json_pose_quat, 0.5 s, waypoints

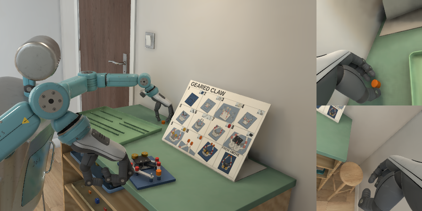R 490 -392 208, 0 0 -100, 99 15 0, 8, tips 18 30 107, 18 63 108, 6 43 74. L 596 556 25, 0 1 -100, -100 0 0, 27, tips 15 -26 124, 24 -68 125, 6 -67 125. Base. Camera 600 -966 574, -2 95 -30, 100 4 5
{"right": {"position": [0.490, -0.392, 0.208], "rotation": [0.002, 0.653, 0.758, 0.001], "gripper": 0.008, "thumb": [0.018, 0.030, 0.107], "index": [0.018, 0.063, 0.108], "middle": [0.006, 0.043, 0.074]}, "left": {"position": [0.596, 0.556, 0.025], "rotation": [0.002, -0.708, 0.706, 0.002], "gripper": 0.027, "thumb": [0.015, -0.026, 0.124], "index": [0.024, -0.068, 0.125], "middle": [0.006, -0.067, 0.125]}, "base": [0.000, 0.000, 0.000]}

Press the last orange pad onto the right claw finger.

{"left": {"position": [0.597, 0.554, 0.016], "rotation": [0.002, -0.708, 0.707, 0.001], "gripper": 0.025, "thumb": [0.015, -0.028, 0.124], "index": [0.024, -0.065, 0.125], "middle": [0.006, -0.065, 0.126]}}
